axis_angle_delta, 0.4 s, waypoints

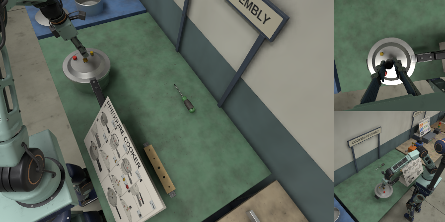R 325 479 1067, 24 1 -97, 6 -100 0, 26. Base. Camera 246 -271 1767, 32 39 -86, 86 -49 10

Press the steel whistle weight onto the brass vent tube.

position: -0.3 0.0 -0.5; rotation: -0.61 0.78 0.12 0.1; gripper: 1.7
base: 0.0 0.0 0.0
